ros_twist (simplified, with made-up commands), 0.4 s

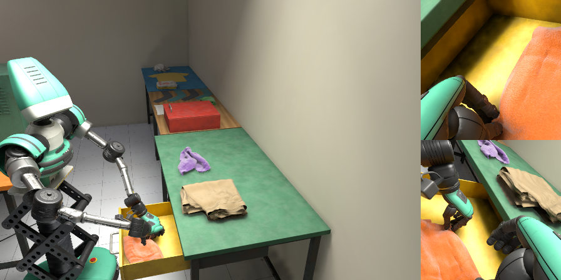R 560 -250 826, -11 20 -97, 40 91 14, 52, tips 15 13 124, 21 80 125, 4 80 125, -13 81 122, -28 83 109. L 521 -81 670, -9 -6 -99, -99 6 9, 0, tips 16 -35 125, 22 -52 126, 5 -50 126, -13 -47 122, -28 -49 109. Base. Camera 875 -1353 1841, -4 90 -43, 100 5 1

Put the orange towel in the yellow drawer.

right_twist: {linear: {x: 0.000, y: 0.000, z: 0.000}, angular: {x: 0.00, y: 0.00, z: 0.00}}
right_gripper: {position: 0.052}
right_thumb: {thumb_x: 0.000, thumb_y: 0.000, thumb_z: 0.000}
right_index: {index_x: 0.000, index_y: 0.000, index_z: 0.000}
right_middle: {middle_x: 0.000, middle_y: 0.000, middle_z: 0.000}
right_ring: {ring_x: 0.000, ring_y: 0.000, ring_z: 0.000}
right_little: {little_x: 0.000, little_y: 0.000, little_z: 0.000}
left_twist: {linear: {x: -0.004, y: 0.002, z: 0.023}, angular: {x: 0.00, y: 0.00, z: 0.00}}
left_gripper: {position: 0.000}
left_thumb: {thumb_x: 0.000, thumb_y: 0.000, thumb_z: 0.000}
left_index: {index_x: 0.000, index_y: 0.000, index_z: 0.000}
left_middle: {middle_x: 0.000, middle_y: 0.000, middle_z: 0.000}
left_ring: {ring_x: 0.000, ring_y: 0.000, ring_z: 0.000}
left_little: {little_x: 0.000, little_y: 0.000, little_z: 0.000}
cmd_vel: {linear: {x: 0.000, y: 0.000}, angular: {z: 0.000}}
